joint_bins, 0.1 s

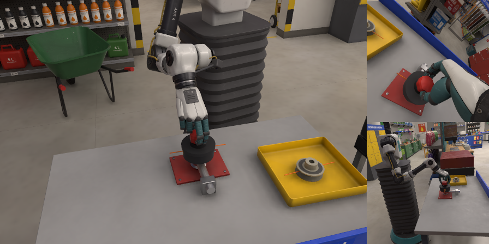R joints 9 23 109 16 -80 15, 482 -347 123, 1 1 -100, 99 -14 0, 38, tips 15 21 124, 24 74 125, 7 73 125, -10 40 58, -22 41 53. Torso joints 453. Base. Camera 1110 -629 638, -77 29 -56, 38 93 -3

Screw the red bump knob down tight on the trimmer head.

135 113 119 93 119 157 61 128 128 128 128 128 128 128 128 128 128 128 128 128 128 128 128 128 128 128
